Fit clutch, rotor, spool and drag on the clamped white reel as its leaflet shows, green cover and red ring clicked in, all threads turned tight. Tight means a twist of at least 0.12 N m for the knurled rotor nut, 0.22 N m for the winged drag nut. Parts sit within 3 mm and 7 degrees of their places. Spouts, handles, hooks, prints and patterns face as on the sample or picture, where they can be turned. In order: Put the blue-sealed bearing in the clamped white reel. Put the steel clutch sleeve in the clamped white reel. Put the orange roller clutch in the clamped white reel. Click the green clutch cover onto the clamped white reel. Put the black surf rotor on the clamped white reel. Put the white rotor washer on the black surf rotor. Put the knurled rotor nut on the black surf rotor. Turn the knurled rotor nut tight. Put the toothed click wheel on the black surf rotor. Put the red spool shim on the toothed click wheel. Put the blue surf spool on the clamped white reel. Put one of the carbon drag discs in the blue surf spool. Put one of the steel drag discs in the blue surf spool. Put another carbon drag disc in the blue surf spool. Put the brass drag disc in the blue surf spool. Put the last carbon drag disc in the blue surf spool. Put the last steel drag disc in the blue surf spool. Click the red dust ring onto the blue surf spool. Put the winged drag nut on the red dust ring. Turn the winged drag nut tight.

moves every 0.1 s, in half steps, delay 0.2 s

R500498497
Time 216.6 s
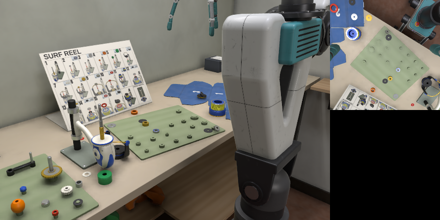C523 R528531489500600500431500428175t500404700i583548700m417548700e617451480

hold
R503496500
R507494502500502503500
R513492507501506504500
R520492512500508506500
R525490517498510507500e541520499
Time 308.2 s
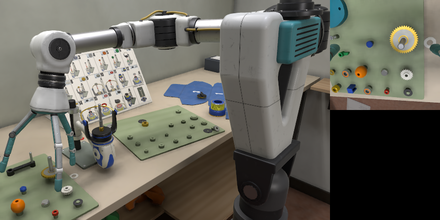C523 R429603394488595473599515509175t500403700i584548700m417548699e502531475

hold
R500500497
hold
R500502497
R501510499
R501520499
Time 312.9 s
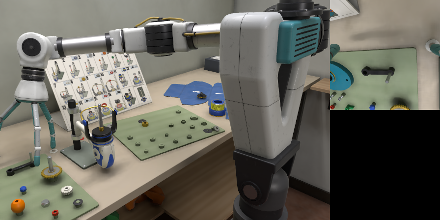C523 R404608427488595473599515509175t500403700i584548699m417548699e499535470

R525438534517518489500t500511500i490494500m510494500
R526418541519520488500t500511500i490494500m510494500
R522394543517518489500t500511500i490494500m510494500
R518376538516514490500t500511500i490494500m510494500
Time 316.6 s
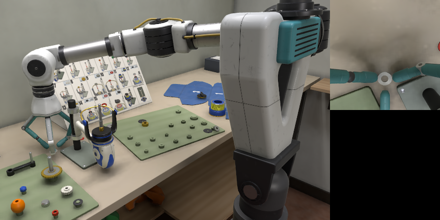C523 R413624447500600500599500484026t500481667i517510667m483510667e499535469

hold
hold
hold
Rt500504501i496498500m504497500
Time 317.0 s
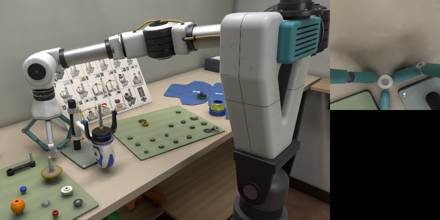C523 R413626447500600500599500484026t500481667i517510667m483510667e499536468

hold
Rt500504501i496498500m504498500
Rt500501500i499499499m502499499
Rt500504498i495497497m506497497
Rt500508495i490494494m510494494
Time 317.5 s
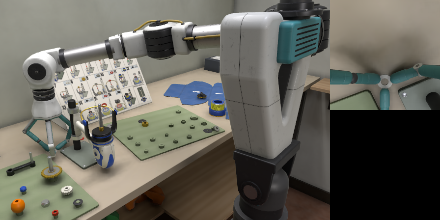C523 R413626447500600500599500484017t500486667i513508667m487507668e499537468

Rt500509495i488493493m512493493
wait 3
R500488497t500507496i489494494m511494494
R500472497t500506497i491495495m509495495
R500446497t500505498i492495496m508496496
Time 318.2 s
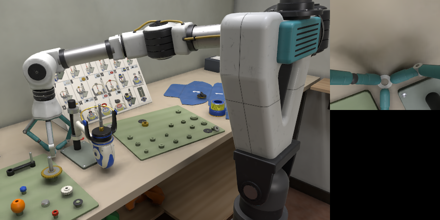C523 R413626447500600500599500484016t500487666i513508667m487507667e499537468

R503420497t500504498i492496496
R503392497500502500500i493496496m507496496
R503372497500504500500i493496497
R504360496500512500500m506497497
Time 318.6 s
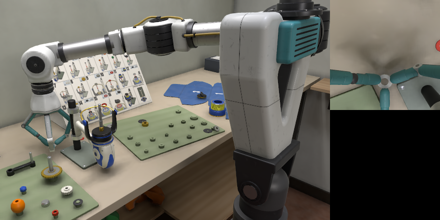C523 R413619447500600500599500484017t500486666i513508667m487507667e499533470

R510356490500520500500t500504499i494497497
R523366483500532500500t500503499
R539378474500540500500
R556398463500546497500
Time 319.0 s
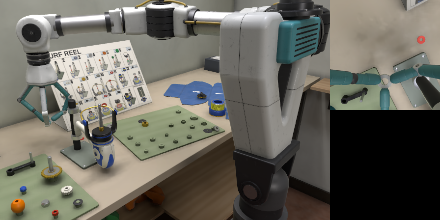C523 R413597447499600500598501478017t500486666i513508667m487507667e500521472

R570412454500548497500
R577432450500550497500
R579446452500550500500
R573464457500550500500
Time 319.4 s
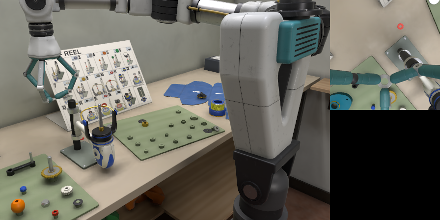C523 R421578442500600500589500455016t500486667i513508667m487507667e504510477

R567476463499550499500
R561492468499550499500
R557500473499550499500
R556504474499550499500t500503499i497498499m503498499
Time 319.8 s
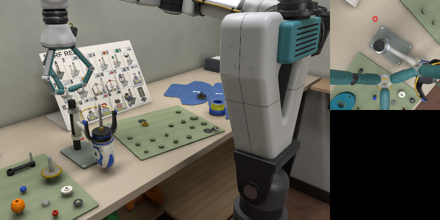C523 R434571435499600500573501431016t500486667i513508667m487507667e509505483

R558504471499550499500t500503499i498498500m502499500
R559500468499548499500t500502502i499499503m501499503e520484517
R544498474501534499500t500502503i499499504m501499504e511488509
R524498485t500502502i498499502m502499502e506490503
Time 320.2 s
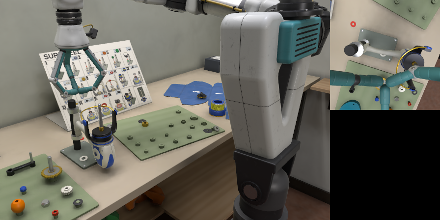C523 R443572431499600500550500413003t500491665i507504664m494503664e513504487

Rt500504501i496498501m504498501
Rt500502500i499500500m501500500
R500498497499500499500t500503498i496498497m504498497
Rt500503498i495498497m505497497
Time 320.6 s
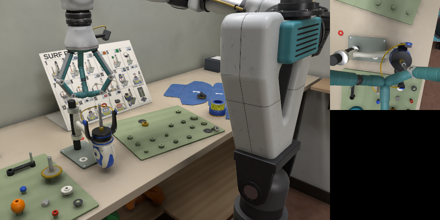C523 R449572428500600501536501407000t500493668i506503668m495503668e514501488

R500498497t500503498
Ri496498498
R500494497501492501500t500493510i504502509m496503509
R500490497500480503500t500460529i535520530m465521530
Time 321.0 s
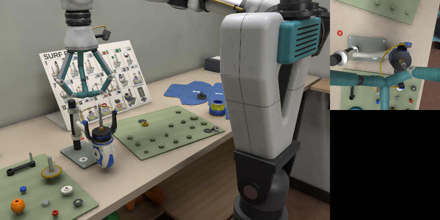C523 R449572428500600500536500407000t500494667i505503668m495502668e514502488

R500486497499470504500t500423531i562536531m438536531
R497486497497464506500t500429517i562536517m437536517
R489488497497462506500i537521502m462522502
R477488497497462506500t500484498i519511498m481511498
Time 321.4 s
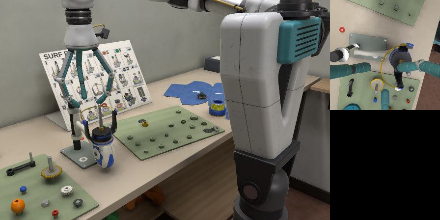C523 R449570428499600500544500410084t500449698i541524698m459524699e515501489

R463488497497462506500
R453490495497462506500m496502499
R444496493498462507500
R438500490498462507500
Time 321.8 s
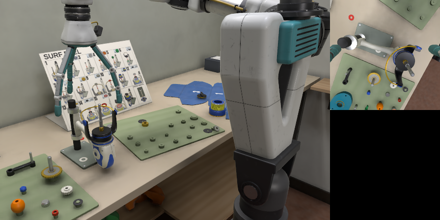C523 R446569428496600497563500422175t500405700i583548700m417548700e514502489

R431508486498462507500
R428518480497462506500
R434532475497462506500
R445544469498462507500
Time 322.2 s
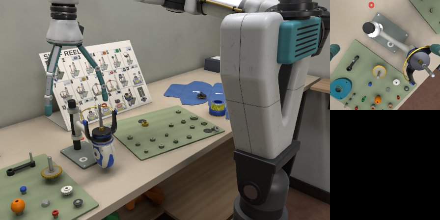C523 R435569427494600495579502438175t500404700i583548700m417548700e510505485

R465556461498464507500
R484566454498464507500
R499576450497464506500
R509580452497462506500
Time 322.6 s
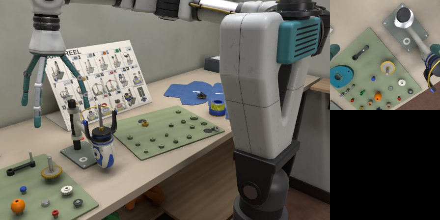C523 R425575422492599491590503457175t500404700i583548700m417548700e504510478

R515582458497462506500
R516582465497464506500
R510580476498466507500
R507576485497470506500
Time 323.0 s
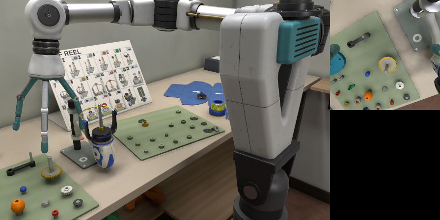C523 R426589414492599488597506478175t500404700i583548700m417548700e503518477

R504568493499478504500
R504558496499486501500
R500538497
R500520497
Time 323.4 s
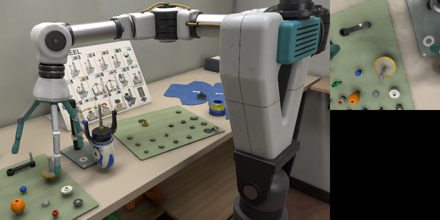C523 R427602411491598485600508495175t500404700i583548700m417548700e503527478

hold
hold
hold
R504508501
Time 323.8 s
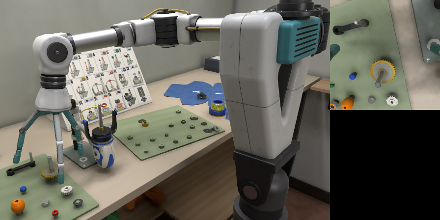C523 R427607411491598484600509498175t500404700i583548700m417548700e503530478

R507518504
R507522504
R504520501
R501516499
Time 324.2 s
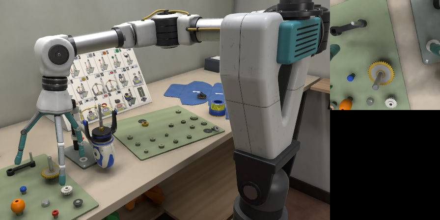C523 R428609412491598485600509498175t500404700i583548700m417548700e504530478

R501512499
hold
hold
hold
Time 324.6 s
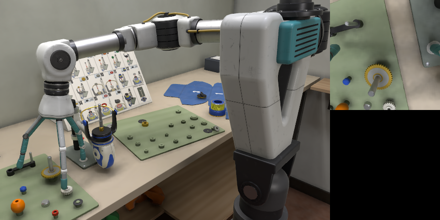C523 R428612412491598484600509498175t500404700i583548700m417548700e504532479

R493502493
R487502487
R483500483
R482500481
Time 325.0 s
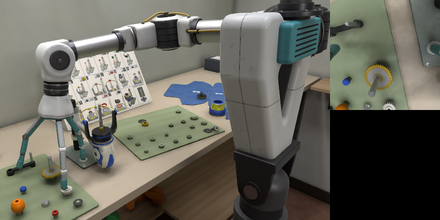C523 R428612412491599485600508498175t500404700i584549699m417548700e504532478

R483500483
R485500484i497497501
R487500487i497497502
R487500490i496497502
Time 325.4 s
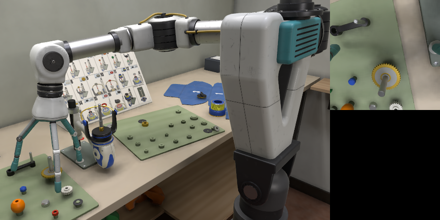C523 R425612409492599485600508498175t500404700i586550698m417548700e502532475

R490502490i496497502
R490504490i495496502
R492506491
R492506491i494495503
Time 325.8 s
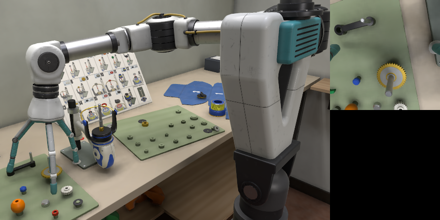C523 R423612408492599485600508498175t500404700i586550698m417548700e500532472

R492506491
R492508491i493494503
R492510491i492493504
R493512493i491492504
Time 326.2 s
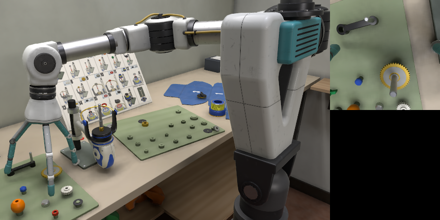C523 R422612407492599486600508498175t500404700i587551698m417548700e499532470

R492510491i490491505
R489510491i488489505
R485508493i487488506
R484506498i497498501
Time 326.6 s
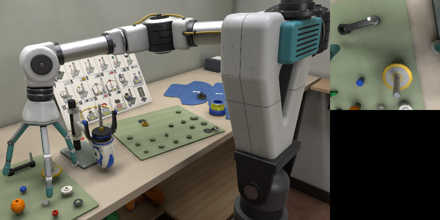C523 R421613406493599487600507498175t500404700i583548700m417548700e498532468

Ri498500501
R493504498i502503499
Ri502502499
Ri502502499
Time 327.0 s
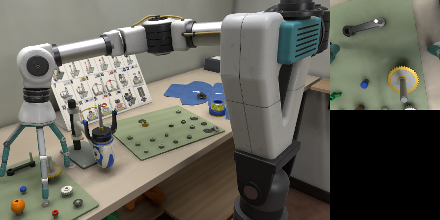C523 R419613406492599486600508498175t500404700i581546701m417548700e497533467

hold
hold
hold
R501496499i499500501
R503492500
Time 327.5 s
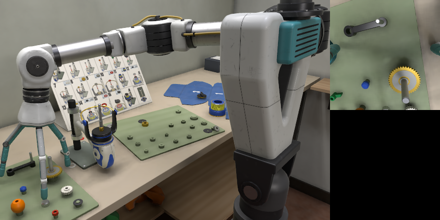C523 R418614406492599486600508498175t500404700i584548699m417548700e497533467

R506490503
R510490504
R514494506
R514500506
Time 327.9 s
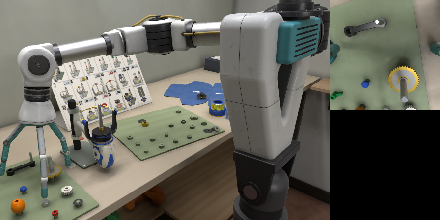C523 R419613406491598485600509498175t500404700i583548700m417548700e498533468

R511506506
R506510503
hold
hold
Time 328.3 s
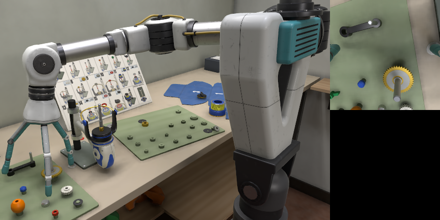C523 R421613407491598485600509498175t500404700i583548700m417548700e499533470

R501506499i500500499
hold
R501504499
Ri501501500
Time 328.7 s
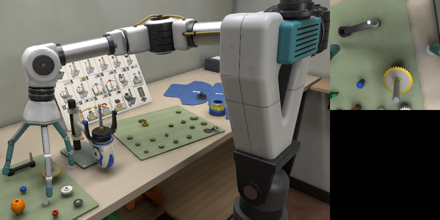C523 R421613407492599485600508498175t500404700i583548699m417548700e499533470

R497502500
R487502504
R477502511
R467502518
R464502523
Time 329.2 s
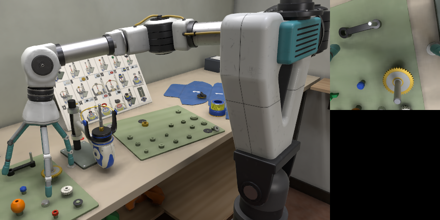C523 R420614408492599486600508498175t500404700i584549699m417548700e499533470

R463502528
R464502529i499498501
R464502532
R466502533i498498502
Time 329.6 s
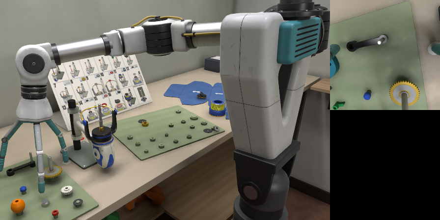C523 R414614412492599485600508498175t500404700i585550699m417548700e497534467

R467502535i498497502
R467502535
R467504535i497496502
R468504536
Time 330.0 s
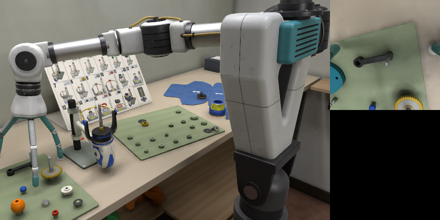C523 R408613418492599485600508498175t500404700i585550699m417548700e496534464

R470504535
R471504533
R475504529i497497501
R481502521
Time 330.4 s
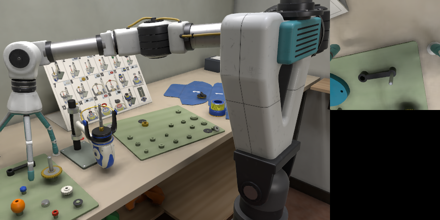C523 R403613424492599486600508498175t500404700i584549700m417548700e495534460

R490498513i497496501
R496492504
R499482499
R500478497i499499500
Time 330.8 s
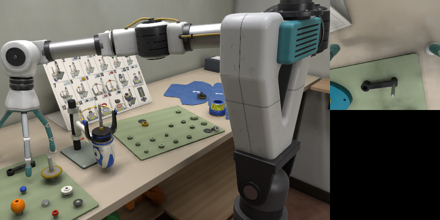C523 R400613427492599486600508498175t500404700i582547700m417548700e493534456

R501480499i502502499
Ri502503499
Ri502503499
hold
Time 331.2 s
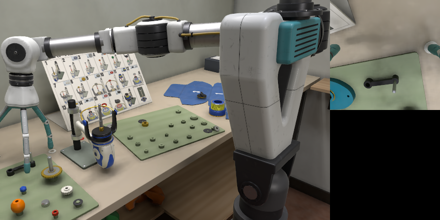C523 R400611427491598485600509498175t500404700i582546700m417548700e494533458

hold
R503470500506502497500t500506500i495497500m505497500
R506440503510504496500t500511500i490494500m510495500
R508404509511504495500t500512500i490494500m510494500
R515384516509504494500t500511500i490494500m510495500
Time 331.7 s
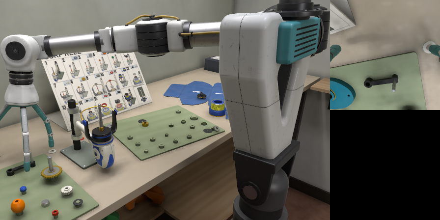C523 R400609428492599486600508498171t500408700i579546700m420546700e494532458

R519372523507502496500t500511500i490494500m510494500
R524368527507502496500t500511500i490494500m509494500
R529374530509504494500t500511500i490494500m509494500
R536382532510504493500t500511500i490494500m510494500
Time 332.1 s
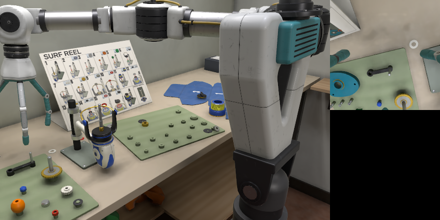C523 R402590431494599491600506496138t500424700i565538700m434538700e493522459

R538386542510504493500t500511500i490494500m510495500
R537392553510504493500t500511500i490494500m510495500
R530416554t500511500i490494500m510494500
R525454548506502494500t500511500i490494500m510494500
